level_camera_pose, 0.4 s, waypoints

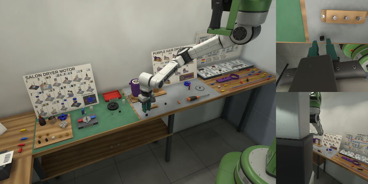R 32 738 911, 0 100 0, 82 0 57, 24. Base. Camera 793, -2 55 84, 100 3 0
R508684478500600500582500557024 B500500500

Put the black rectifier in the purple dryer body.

R508692478499600500582501557024
